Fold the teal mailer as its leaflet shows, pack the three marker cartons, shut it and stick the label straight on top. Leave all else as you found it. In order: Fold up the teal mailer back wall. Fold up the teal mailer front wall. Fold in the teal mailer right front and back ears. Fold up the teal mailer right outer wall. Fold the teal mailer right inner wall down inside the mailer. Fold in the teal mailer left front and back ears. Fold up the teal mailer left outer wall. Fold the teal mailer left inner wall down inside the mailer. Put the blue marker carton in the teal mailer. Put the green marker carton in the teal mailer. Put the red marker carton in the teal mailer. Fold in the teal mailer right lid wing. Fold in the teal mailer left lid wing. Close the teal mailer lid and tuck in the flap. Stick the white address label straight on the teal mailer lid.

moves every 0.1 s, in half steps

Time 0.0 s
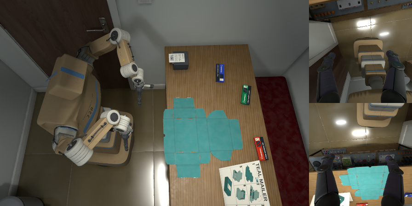C567 R459821335500600499510501600126t500426646i500574647e417743298 L473838412500600500491500400126t500575646i500426647e447756459

R497498500 L499498501
Lt500502499i500498499
Lt500510494i500490495
Lt500519488i500480489
Lt500523483i500476484
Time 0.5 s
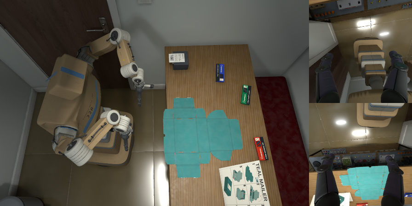C567 R459821334500600499510501600126t500426646i500574647e417743298 L473838412500600500491500400126t500581643i500421644e447756459

Lt500518485i500481486
Lt500509491
hold
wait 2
Rt500498499i500503499
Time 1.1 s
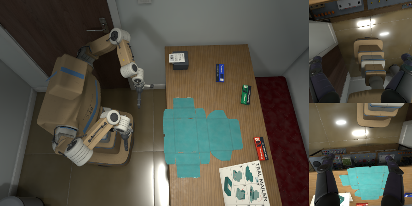C567 R459821334500600499510501600126t500426646i500574647e417743298 L473838412500600500491500400126t500601627i500400630e447756459

Rt500490494i500510495
Rt500481488i500520489
Rt500477483i500524484
Rt500482485i500520486
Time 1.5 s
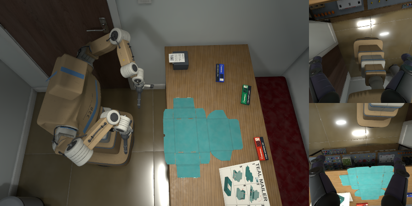C567 R459821334500600499510501600126t500404632i500594635e417743298 L473838412500600500491500400126t500601627i500400630e447756459

Rt500491491
hold
hold
hold
R497492503e510504498 L497492500
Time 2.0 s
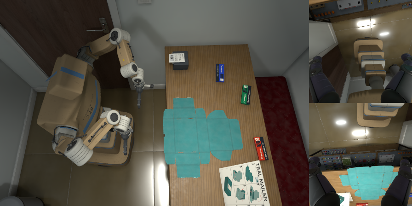C567 R459821334500600499510501600126t500399627i500602629e417743298 L473838412500600500491500400126t500601627i500400630e447756459

R497478503e520504494 L496478501e504492499
R497462500e527496493 L496462501e506482500
R497450500e524486495 L497450500e504472499
R497448500e516472501 L499446501e501466496
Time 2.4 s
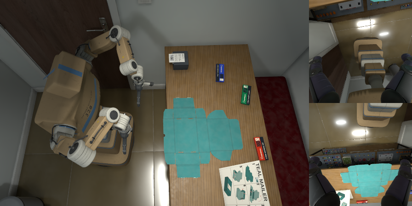C567 R459812335500600500510500600126t500399627i500602629e420742296 L473830411500600500491500400126t500601627i500400630e448752459

R497452500e507464504 L497450500e501466496
R499454501e503458506 L497454500e503466497
R497456503e501458507 L497456500e504468496
R499452501e501456507 L499454501e503466497
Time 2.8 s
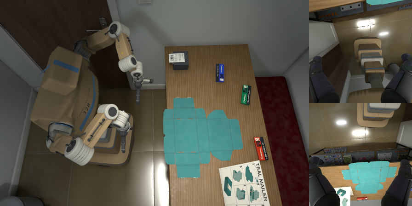C567 R459803335500600500510500600126t500399627i500602629e421733296 L473821411500600500491500400126t500601627i500400630e448744459

R497458500e503460503 L499458501e506470497
R497470500e506466500 L497472503e510478498
L497486500e510494498
hold
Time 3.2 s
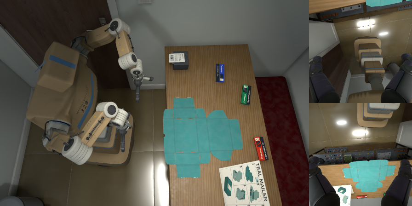C567 R459799335499600499510501600126t500399627i500602629e421726296 L473816411500600500491500400126t500601627i500400630e449740459

R499498501
hold
hold
R507510499499498496500t500501501i500497502e503502503 L506504508499472496500t500499501i500501501e496494504
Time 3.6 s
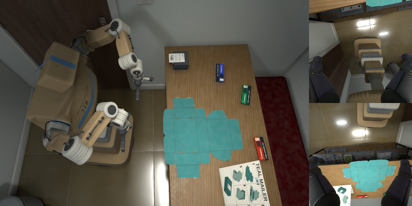C567 R459799335500600499510501600126t500399627i500602629e421727296 L473816411500600500492500400126t500601627i500400630e449740459

R518522498499496493500t500505504i500493505e503502503 L514510514499442493500t500495504i500507506e492486511
R523528497499496493500t500505505i500495503e503500503 L517512517496428493500i500506503e490484513
R523526497500496492500t500510509i500491505e501500504 L517512517494428492500t500490509i500511506e492486511
R523528497500494492500t500504503i500496503e501500504 L517512517494428492500t500496503i500504502e499498513
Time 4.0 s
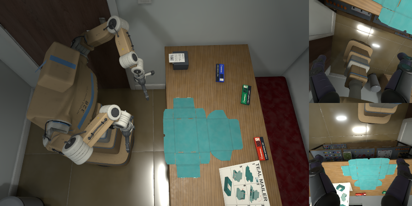C567 R464805334505600499507501600126t500407634i500594634e421726297 L478820415506600499541497409126t500593634i500409636e448737462

R520526497500494492500t500511506i500483509e504502504 L516512515493428493500t500488507i500517508e504506513
R521526498500496492500t500505504i500492505e507508501 L516512515491426494500t500496504i500505504e507512515
R521528498500496492500t500508507i500492505 L516514515490428493500t500493506i500509506
R520528497500496492500t500507506i500497503 L514512514490428493500t500493506i500500501
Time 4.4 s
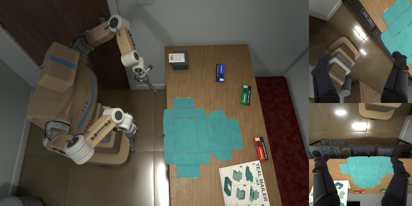C567 R469811333510599499503501600126t500415640i500584641e422728297 L482823418511599497581489442126t500585640i500418641e448739465

R518526498500496492500t500511507i500491506 L514512514490426493500t500491505i500508505e503506511
R518526498500496492500t500505502i500490504 L514512514489428494500t500496503i500504503e502504510
R517526500501496490500t500513505i500477508 L514510514489430494500t500492503i500509504
R517528500501496490500t500506502i500495502 L511512514486428495500t500497501i500507503
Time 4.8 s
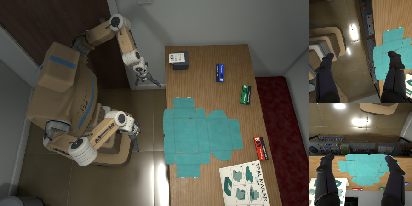C567 R474817333516599499500501600124t500428646i500568648e425731296 L485826420517599497598483491126t500576645i500425645e449741468

R517528500500498492500t500506501i500494500 L511512514486428495500t500488504i500520506
R516526501500498492500t500504499 L510512515484428496500t500495501i500507501
R514526500500496492500t500508499 L511512514482428496500t500492500i500509499
R514526500500496492500t500503500i500496500 L510512515482428496500t500493499i500498497
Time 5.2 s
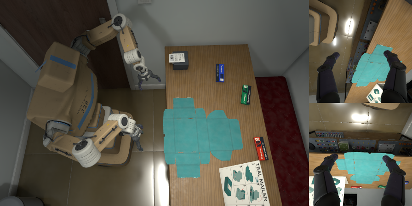C567 R478824333521598500498501600113t500436646i500566646e428735295 L488829423522597495589482542112t500567646i500438648e451745473

R514526500501498490500t500507500i500495500 L509512514482428496500t500491500i500505499
R513526501501498490500t500502500i500495500 L509512514480428497500t500492500e504518516
R511526500500498492500t500508500i500490500 L509510511480430497500t500494500i500510500e500508514
R511526500500498492500t500508500i500495500 L507510513480430497500t500494500i500504500e502510513
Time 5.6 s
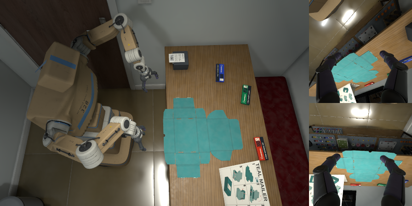C567 R481830333527596500496501600099t500442646i500557647e430738295 L490832426527596494556490582096t500557646i500444647e451749477

R511524500501498493500t500508500i500495500 L507510513480434497500t500494500i500504500e502514516
R507518501501498493500t500505500i500495500 L506508511482446499500t500498500i500505500
R503512500t500499501i500491501 L501504507487462499500t500498501i500513501
Rt500510501i500476500 L499500504493480499500t500501500i500503500
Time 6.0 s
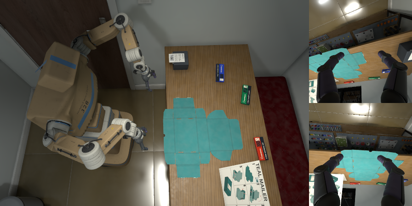C567 R483834333530595501495500600086t500447647i500550647e431741294 L492834428530595493524500597084t500553647i500452647e452751480

R499498499501500499500t500501500i500499500 Lt500499500i500504500
Rt500507499i500491499 Lt500486499i500518498
Rt500496499i500511499 Lt500498500i500497500
hold
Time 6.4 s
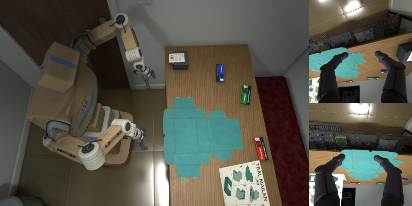C567 R483833333531595502495500600077t500451646i500545647e431742293 L492834428530595493523500597073t500547646i500457647e452751480

Li500488500
hold
Ri500501500
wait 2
R496496501 L497496500
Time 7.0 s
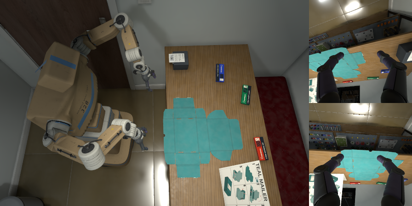C567 R483833333531595502495500600085t500449646i500551646e431742293 L492834428530595493523500597085t500551646i500449647e452751480

L496494499
hold
R497496500
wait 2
B502498501
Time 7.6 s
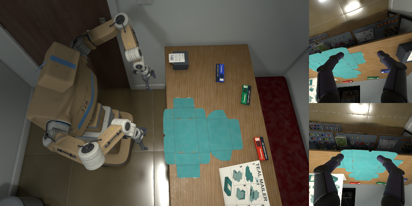C567 R483833333531595502495500600085t500449646i500551646e431741293 L492833428530595493523500597085t500551646i500449647e452751480

B507494502
B514488505
B521481507
B528475510
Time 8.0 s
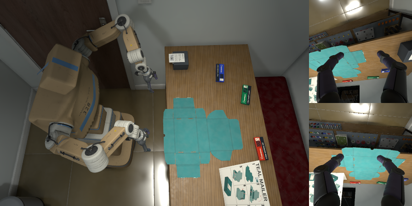C567 R488833330531595502494500600085t500449646i500551646e437742289 L496833425530595493522500598085t500551646i500449647e455751476

B533470512
B538466513
B542464514
B544462515
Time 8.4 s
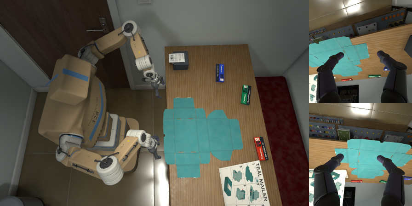C567 R502833321531595503491500600085t500449646i500551646e455741277 L506833415531595494519500598085t500551646i500449647e466751464

L497498500 B544462515
B543463515
B539465514
B534469512
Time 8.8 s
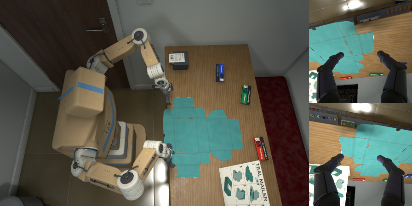C567 R524834308530595504486500599085t500449646i500551646e475741264 L523833403531595496514500599085t500551646i500449647e478751452

B529474510
B523480508
B515487505
B507494502
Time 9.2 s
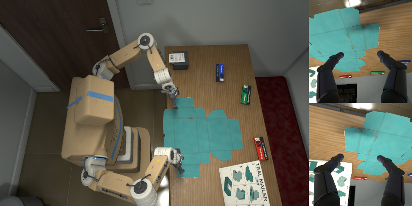C567 R534833302530595505484500599085t500449646i500551646e487741257 L532833397531595496512500599085t500551646i500449647e486751445

hold
hold
hold
hold
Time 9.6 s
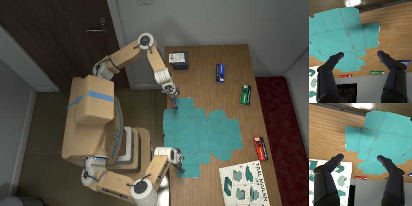C567 R534833302531595505484500599085t500449646i500551646e488741256 L532833397531595496512500599085t500551646i500449647e486751444

hold
hold
hold
R534520511510506490500 L535520495491494489500
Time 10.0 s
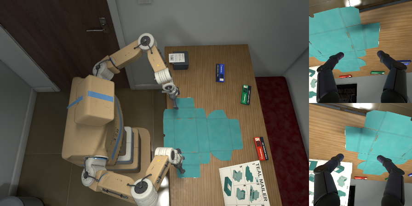C567 R535833302530595505484500599085t500449646i500551646e488741256 L532833397531595496512500599085t500551646i500449647e486751444

R572544520517512480500 L573544491483490480500
R592558526521516476500 L595558489478486473500
R592556526522516474500e531586497 L596556488477486472500
R588554524522514471500 L593554488477486472500
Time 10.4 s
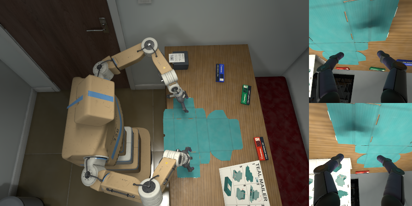C567 R552844307544589514492488599085t500449646i500551646e494755257 L550844394545588487504512599085t500551646i500449647e489763445

R585556522522514471500 L589554489478486473500
R575560520520514474500 L576558491483488475500e511568489
R560562516515510481500 L559562494486490480500
R535562509510506487500 L537562497491494486500
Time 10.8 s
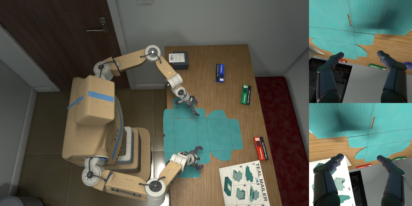C567 R568856312559578520498476597085t500449646i500551646e498771260 L567856392559578482498524597085t500551646i500449647e492777443

R517558503 L517558497
R503548500 L504548499499500496500
R499536499 L500536500
R497524500 L497524500
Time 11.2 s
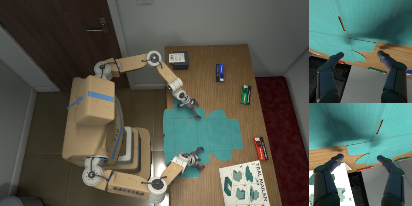C567 R571867313561576521499474597085t500449646i500551646e498780262 L569867392562576481498526597085t500551646i500449647e492785441

R497520500 L496518499
L497510500
R499504499
hold
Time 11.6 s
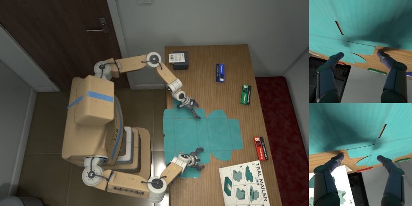C567 R571869313562576521498475597085t500449646i500551646e498782262 L569869392563576481498525597085t500551646i500449647e492787441

Lt500501500
hold
Rt500498500
Lt500502500
hold
R494502500 L496504499
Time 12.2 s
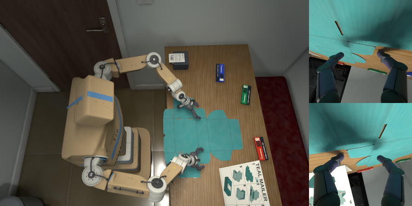C567 R571869313562576520499475597085t500449646i500551646e498782263 L569869392562576482498525597085t500551646i500449647e492787440

R486502506t500498500 L486502495
R475502512 L472502489t500502500
R456500513t500498500 L452502489e495498514
R442500508 L441502492e490494524
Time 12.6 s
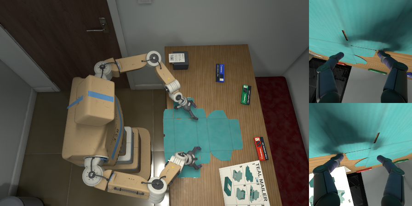C567 R567869314562576520498475597086t500448646i500551646e498782262 L565869391563576482499525597086t500552646i500449647e492786442

R434500505 L431502497e488498530
R431502502 L428502497e488504527
R428502499 L426502498e488502527
R428502499t500500501 L431502499e489502523
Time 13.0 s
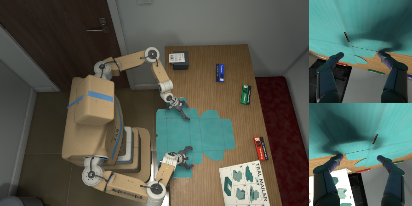C567 R553869315562576521498475597087t500448646i500551646e497780257 L551869390563576481499525597087t500552646i500449647e489785448

R439502499 L442502499e492502517
R452502501e496510482 L456502499t500500501
R469502500t500501500 L472502497
R480502500 L483502500
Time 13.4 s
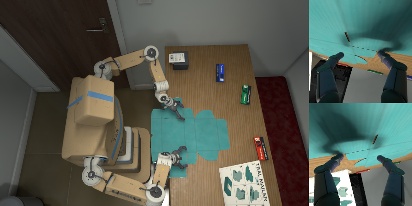C567 R544869315562576521498475597086t500448646i500551646e496781254 L543869390563576481499525597087t500552646i500449647e488785451

L490504499
Lt500499500
hold
hold
R500480500506504506500 L496484493499502501500
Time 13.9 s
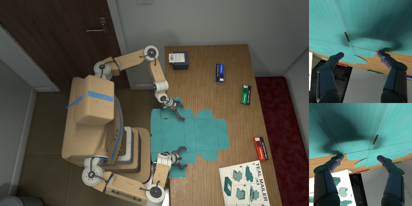C567 R544869314562576521498475597086t500448646i500551646e496781254 L542869390563576481499525597086t500552646i500449647e488785451

R504462499510508510500t500501500i500498500 L496466484500508503500t500502500i500498500
R507460496520520520500i500499500 L484466465506518500500
R500472494529532531500i500498501 L467484445510528498500t500505500i500495500
R497482492532538536500t500504500i500493501 L458496434514532497500
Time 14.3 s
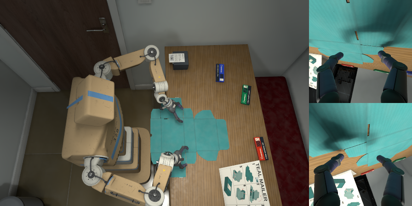C567 R544863314554581523514464592084t500449646i500550646e495778250 L539864383560577477510521597091t500554646i500447647e489782448

R497484489534540539500t500502500i500499500e493492485 L455498428514536497500t500505500i500495500e521492453
R497484489534540539500t500504500i500493500 L454500430514536497500e521490450
R497482489534540539500t500500499i500501500 L452500428514538497500t500504500i500495500
R496486490534540539500t500500499 L454502430516536498500
